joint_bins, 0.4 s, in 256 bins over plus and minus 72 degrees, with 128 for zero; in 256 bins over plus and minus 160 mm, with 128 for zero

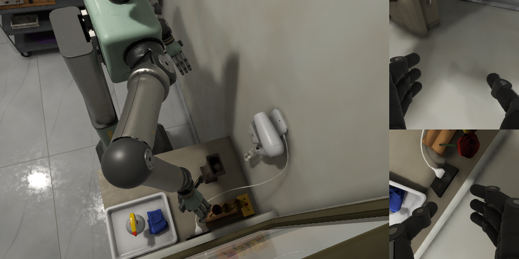R joints 43 132 -115 132 -2 -33 121, 97 -634 1032, 18 -47 -86, 55 -68 49, 46, tips 0 -33 145, 23 31 146, 0 31 146, -23 31 147. L joints 51 62 -109 126 -1 -24 18, 355 80 942, 33 -62 -71, 19 78 -60, 94, tips 0 57 145, 23 -55 147, 0 -55 147, -23 -55 146. Torso joints 904. Base. Camera -84 -666 2064, 28 31 -91, 90 -40 14

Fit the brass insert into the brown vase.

122 124 150 121 101 144 149 94 128 128 128 128 128 128 128 128 128 128 128 128 128 128 128 128 128 128 128 193 128 128 128 128 128 128 128 128 128 128 128 128 128 128 128 128
